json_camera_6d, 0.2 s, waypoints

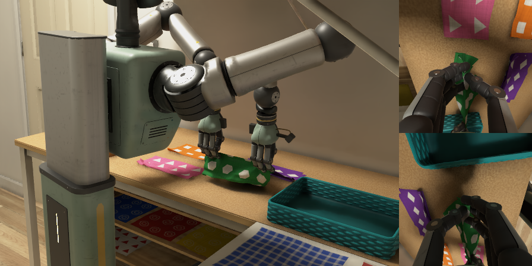R 208 103 1414, 5 92 38, -61 33 -72, 0, tips 0 -5 143, 23 0 144, 0 12 148, -23 1 144. L 47 67 1526, 5 92 38, 61 -33 72, 0, tips 0 7 143, 23 -1 144, 0 -10 147, -23 -3 144. Base. Camera 1373, 3 -96 -28
{"right": {"position": [0.208, 0.103, 1.414], "rotation": [0.791, 0.194, -0.580, -0.609, 0.327, -0.722], "gripper": 0.000, "thumb": [0.000, -0.005, 0.143], "index": [0.023, 0.000, 0.144], "middle": [0.000, 0.012, 0.148], "ring": [-0.023, 0.001, 0.144]}, "left": {"position": [0.047, 0.067, 1.526], "rotation": [-0.789, -0.195, 0.583, 0.613, -0.329, 0.719], "gripper": 0.000, "thumb": [0.000, 0.007, 0.143], "index": [0.023, -0.001, 0.144], "middle": [0.000, -0.010, 0.147], "ring": [-0.023, -0.003, 0.144]}, "base": [0.000, 0.000, 0.000]}

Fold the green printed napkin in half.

{"right": {"position": [0.200, 0.115, 1.408], "rotation": [0.791, 0.196, -0.580, -0.611, 0.310, -0.728], "gripper": 0.000, "thumb": [0.000, 0.002, 0.139], "index": [0.023, 0.000, 0.144], "middle": [0.000, 0.001, 0.144], "ring": [-0.023, 0.001, 0.144]}, "left": {"position": [0.040, 0.078, 1.521], "rotation": [-0.789, -0.199, 0.582, 0.614, -0.317, 0.723], "gripper": 0.000, "thumb": [0.000, -0.001, 0.140], "index": [0.023, -0.001, 0.144], "middle": [0.000, -0.001, 0.144], "ring": [-0.023, -0.002, 0.144]}, "base": [0.000, 0.000, 0.000]}
